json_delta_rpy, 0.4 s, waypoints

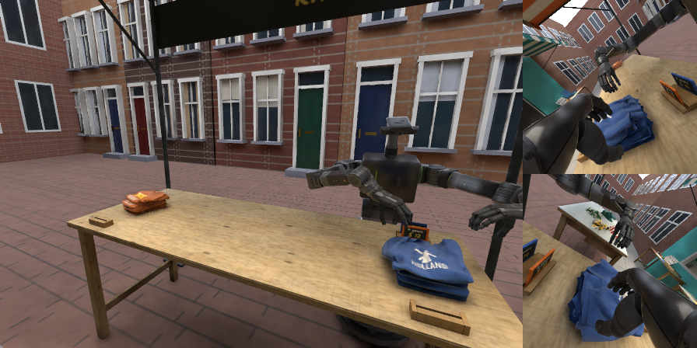R 582 -9 153, 5 22 -97, 23 95 23, 64, tips 15 7 125, 21 86 126, 4 86 125, -12 86 121, -28 88 109. L 599 256 175, 2 -43 -90, -5 90 -43, 59, tips 15 -9 124, 21 -84 125, 4 -84 125, -12 -85 122, -28 -87 110. Base. Camera 1588 -155 545, -90 -38 -22, -39 92 0

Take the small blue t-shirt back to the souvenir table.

{"right": {"position": {"x": -0.7, "y": 17.5, "z": -18.6}, "rotation": {"roll": 1.3, "pitch": -0.5, "yaw": 0.8}, "grip": 0.67, "thumb": {"thumb_x": 0.0, "thumb_y": -0.8, "thumb_z": 0.0}, "index": {"index_x": 0.0, "index_y": 1.2, "index_z": 0.0}, "middle": {"middle_x": 0.0, "middle_y": 1.2, "middle_z": 0.0}, "ring": {"ring_x": 0.0, "ring_y": 0.4, "ring_z": 0.0}, "little": {"little_x": 0.1, "little_y": 1.2, "little_z": 0.2}}, "left": {"position": {"x": 0.0, "y": 0.0, "z": 0.1}, "thumb": {"thumb_x": 0.0, "thumb_y": 0.2, "thumb_z": 0.0}, "index": {"index_x": 0.0, "index_y": -0.2, "index_z": 0.0}, "middle": {"middle_x": 0.0, "middle_y": -0.2, "middle_z": 0.0}, "ring": {"ring_x": 0.0, "ring_y": -0.2, "ring_z": 0.0}, "little": {"little_x": 0.1, "little_y": 0.0, "little_z": 0.0}}}
